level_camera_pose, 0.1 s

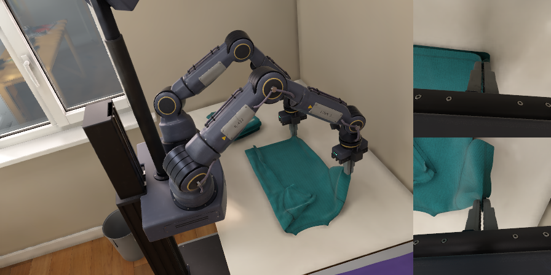R 316 929 895, 1 100 0, 92 -1 39, 4. L 189 1004 1242, 0 100 0, 98 0 21, 2. Base. Camera 1048, -13 60 79, 98 20 0
R579732474501600500592499539004 L547751561500600500598500521002 B500500500

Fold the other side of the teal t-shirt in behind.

R576730473499600500594501534001 L546749560500600500598500521000
